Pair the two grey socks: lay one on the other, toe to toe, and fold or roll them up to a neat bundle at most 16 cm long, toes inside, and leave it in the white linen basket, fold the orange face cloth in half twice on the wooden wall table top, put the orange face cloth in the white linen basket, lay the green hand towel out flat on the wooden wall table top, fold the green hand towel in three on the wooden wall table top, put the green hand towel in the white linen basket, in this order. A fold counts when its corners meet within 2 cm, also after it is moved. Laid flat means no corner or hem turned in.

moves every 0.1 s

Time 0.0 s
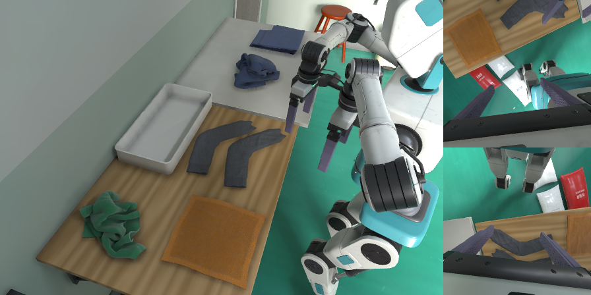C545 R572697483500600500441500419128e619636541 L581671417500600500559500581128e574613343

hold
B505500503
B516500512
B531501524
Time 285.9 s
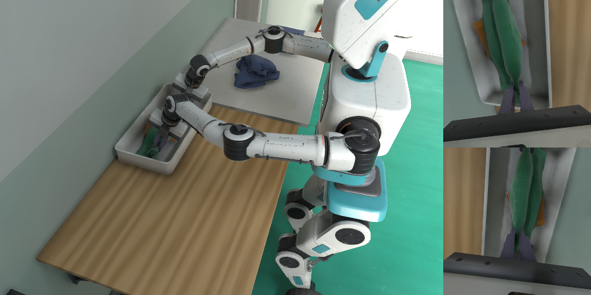C545 R461731535467594512411465531012e553656554 L444736486465593512588537470011e515663420

R506504498493500487500 L506506498498500492500
R508506497492499489510 L507506497499500493510
R505503498495499494506 L505503498499500496506
L502501500
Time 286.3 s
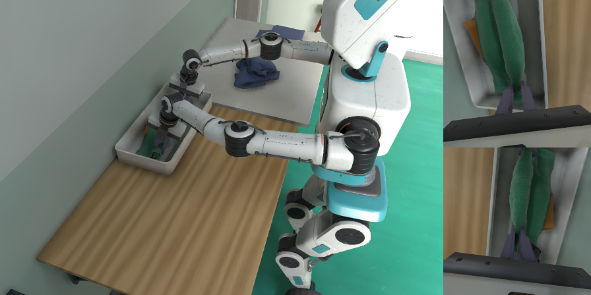C545 R463733534480598503407480532012e550658546 L446739485473596511591529469021e516664424

hold
hold
hold
R500500500500500500497
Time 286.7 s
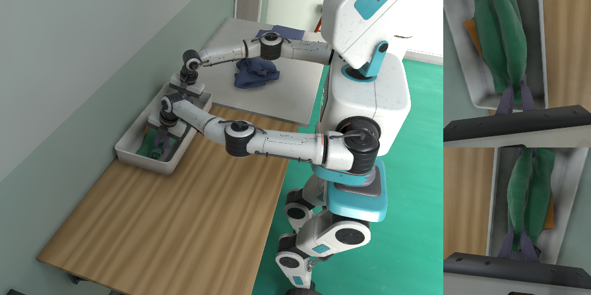C545 R463733534480598503407480532015e550658546 L446739485473596511591529469018e516664425

hold
R500500500500500500519 L500499500500500500517
hold
hold
hold
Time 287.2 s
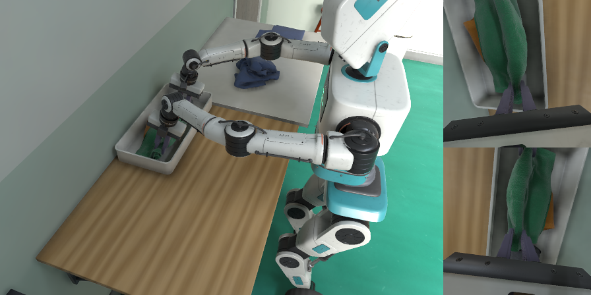C545 R463733534480598503407480532031e550658546 L446738485473596511591529469018e516664425

hold
hold
R500500500500500500518 L500500500500500500518
hold
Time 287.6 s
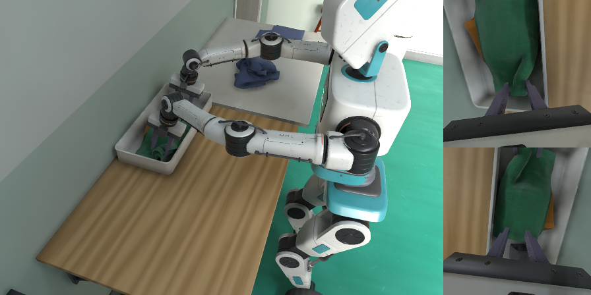C545 R463733534480598503407480532053e550658546 L446738485473596510591529469053e516664425

hold
hold
R500500500500500500518 L500499500500500500517
hold
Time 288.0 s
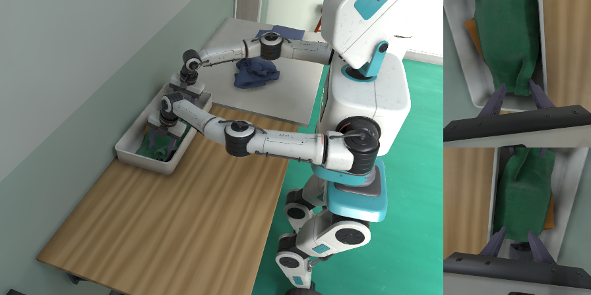C545 R463733534480598503407480532071e550658546 L446738485473596510591529469070e516664425

hold
hold
R500498500 L500498500
R500490500 L500488500500500499500
R501479500501501499500 L501477500499500499500
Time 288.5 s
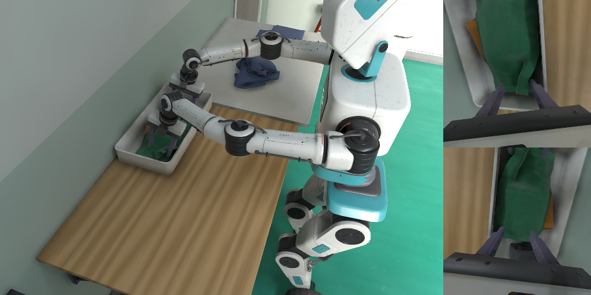C545 R463731534480598503407480532071e550658547 L446736485473596511591529469070e516663425

R501472499 L501469499499500499500
R501470499501500499500 L501466499499500499500
R501472500 L501468499499500501500
R501476500 L502473500500500502500
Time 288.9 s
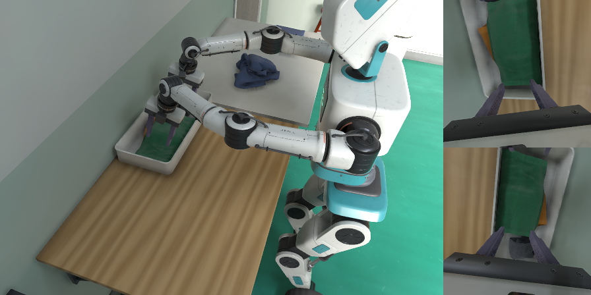C545 R463719534481598505407481532071e550651546 L446722485473596509591528469070e516655424

R501485500501500500500 L501485499
L500495500
L500500500500500500500
hold
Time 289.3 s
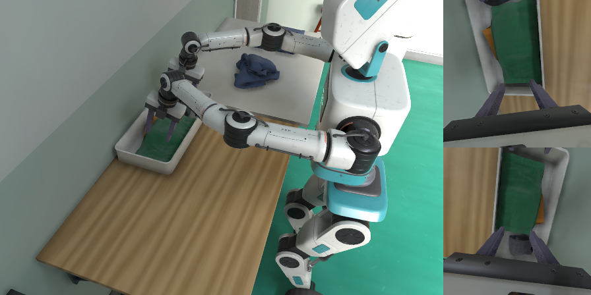C545 R464715534481598505407481532071e550649546 L447718485472596509590529469070e515653422

hold
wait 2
L500501500
R500501500
hold
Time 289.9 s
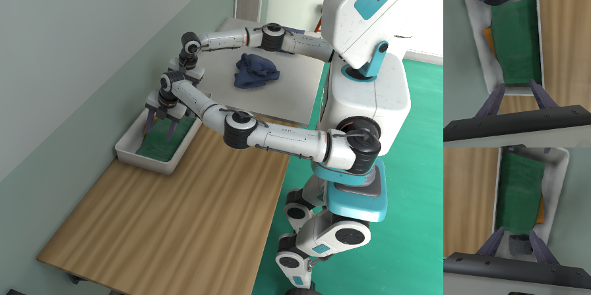C545 R464715534481598505407481532071e550649546 L447718484472596509590529469070e515653422

hold
hold
R513499500499500497500 L509499492500500499500
R527497500499500494500 L520497483499500497500e495491470
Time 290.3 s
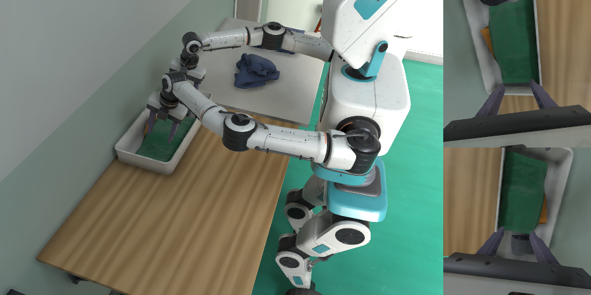C545 R467715534484599505407484532071e550649548 L449718482473596509591528469070e515653419

R538495500499500494500 L529494474498500495500
R546495500498500495500 L535493470498500494500
R552495501498500496500 L540493466498500493500
R556495500498500496500e531488540 L543492464497500492500
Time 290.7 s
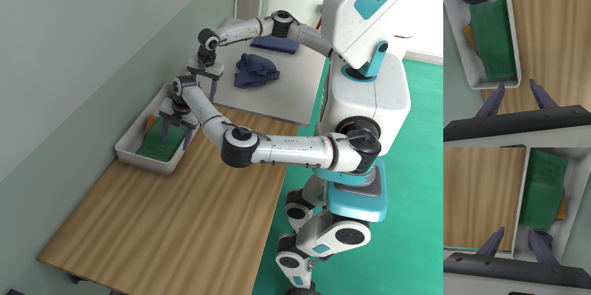C545 R488713535490599503406490532071e560645565 L465715469481598506593520468070e514649401

R558494500499500496500e531489535 L544492462497500491500
R559494500498500495500 L545492462497500491500
R558495501498500495500 L544492462497500491500
R557495501498500495500 L543492463497500492500
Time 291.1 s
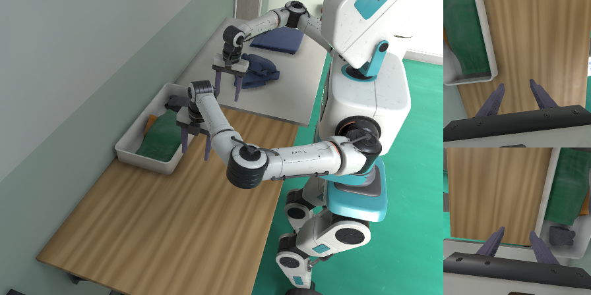C545 R514711536496600501405495532071e574642580 L485711452493600503594507468070e517646383

R549495500499500495500 L537493469497500493500
R538496500499500496500 L529495476498500494500
R522498500 L517497485498500496500
R508499500 L506499494499500498500
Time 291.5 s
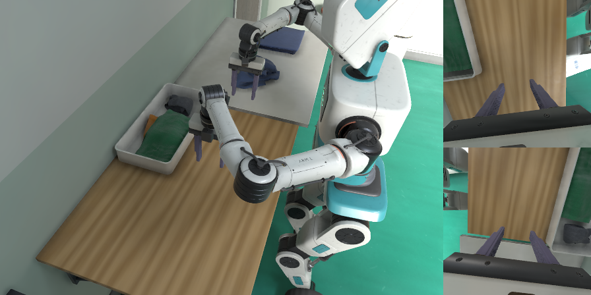C545 R528709536499600500405499532071e583642587 L496709444499600500595501468070e521646373

R501500500
hold
hold
hold
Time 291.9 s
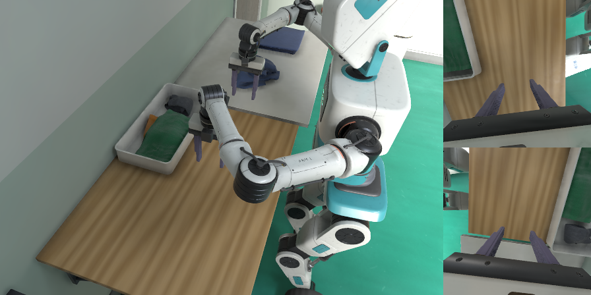C545 R528709536500600500405500532071e583642587 L496709444500600500595500468070e521646373

hold
hold
hold
hold
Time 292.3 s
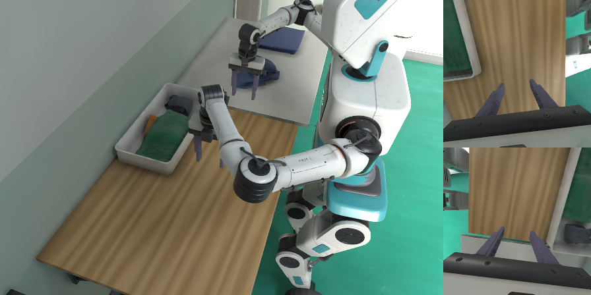C545 R528709536500600500405500532071e583642587 L496709444500600500595500468070e521646373

hold
hold
hold
hold
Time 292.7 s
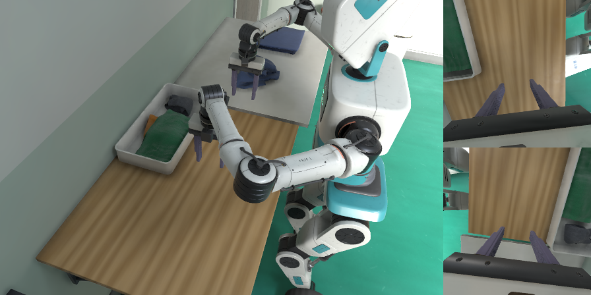C545 R528709536500600500405500532071e583642587 L496709444500600500595500468070e521646373

done
